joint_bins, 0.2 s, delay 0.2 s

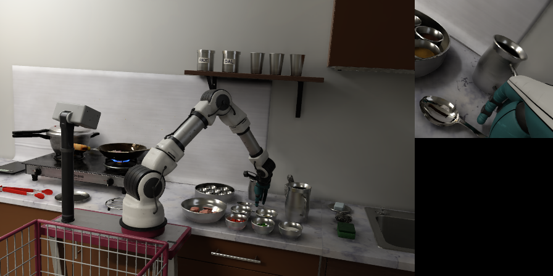R joints 36 41 -10 103 78 36 -110, 789 -454 27, 0 7 -100, 100 4 1, 4, tips 15 31 125, 21 67 125, 5 34 91, -12 68 122. Camera -991 -666 641, 95 25 -17, 27 -96 5

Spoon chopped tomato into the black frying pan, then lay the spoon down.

129 129 129 129 130 127 126 11 128 128 128 128 128 128 128 128 128 128 128 128
